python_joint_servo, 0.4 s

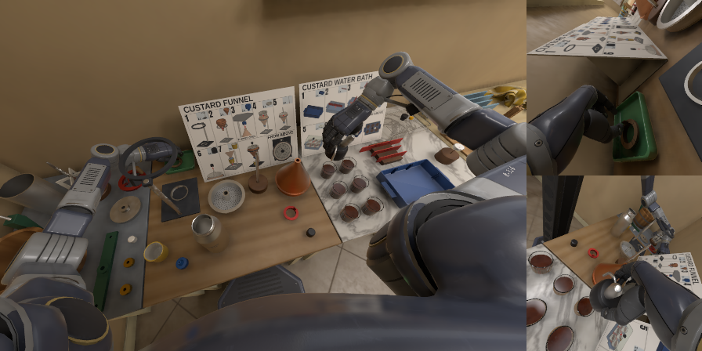R joints 65 88 -89 66 124 -98 -101, 449 -357 190, 0 0 -100, -26 97 0, 58, tips 16 11 125, 21 85 126, 4 83 125, -13 73 122, -28 76 109. L joints 44 58 -70 45 112 -59 -106, 646 238 49, 42 -20 -88, -20 93 -31, 10, tips 15 -29 124, 15 -65 125, 6 -43 74, -9 -40 66, -22 -39 59. Torso joints 585. Base. Head -13 57. Camera 103 -16 633, 53 -12 -84, -22 -98 0
right.servo_j([1.131, 1.540, -1.549, 1.160, 2.164, -1.716, -1.757])
right.gripper.move(0.058)
right.move_thumb(0.016, 0.011, 0.125)
right.move_index(0.021, 0.085, 0.126)
right.move_middle(0.004, 0.083, 0.125)
right.move_ring(-0.013, 0.073, 0.122)
right.move_little(-0.028, 0.076, 0.109)
left.servo_j([0.769, 1.014, -1.213, 0.792, 1.962, -1.024, -1.848])
left.gripper.move(0.010)
left.move_thumb(0.015, -0.029, 0.124)
left.move_index(0.015, -0.065, 0.125)
left.move_middle(0.006, -0.043, 0.074)
left.move_ring(-0.009, -0.040, 0.066)
left.move_little(-0.022, -0.039, 0.059)
torso.move(0.585)
base.move(0.000, 0.000, 0.000)
head.move(-0.221, 0.991)

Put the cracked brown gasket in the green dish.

right.servo_j([1.131, 1.540, -1.549, 1.161, 2.164, -1.715, -1.757])
right.gripper.move(0.043)
right.move_thumb(0.021, 0.067, 0.102)
right.move_index(0.020, 0.047, 0.117)
right.move_middle(0.004, 0.062, 0.119)
right.move_ring(-0.013, 0.072, 0.121)
left.servo_j([0.911, 1.026, -1.243, 0.903, 1.962, -1.089, -1.813])
left.move_ring(-0.010, -0.041, 0.065)
left.move_little(-0.021, -0.040, 0.059)
torso.move(0.586)
head.move(-0.221, 0.988)
